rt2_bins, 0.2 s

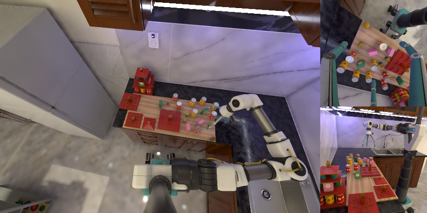R 390 -409 255, 2 14 -99, 14 98 14, 175, tips 0 -96 200, 83 48 200, -83 48 200. Base. Camera 38 -10 1136, 46 2 -89, 2 -100 -1

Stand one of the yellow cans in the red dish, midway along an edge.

0 141 136 113 133 129 130 0 128 128 128 128 128 128 128 128 128 128 128 128
